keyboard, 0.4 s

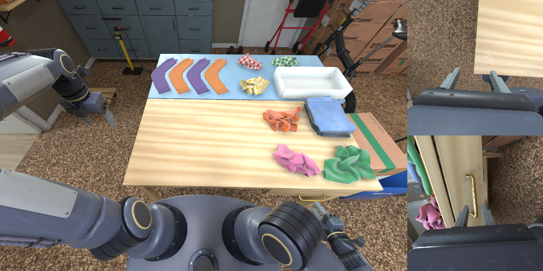R 511 798 122, 3 50 87, -2 87 -50, 30. L -364 457 352, 0 100 0, 100 0 -4, 72. Base. Camera 1528, 0 84 54, 100 0 0

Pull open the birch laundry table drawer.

R> f5 w9
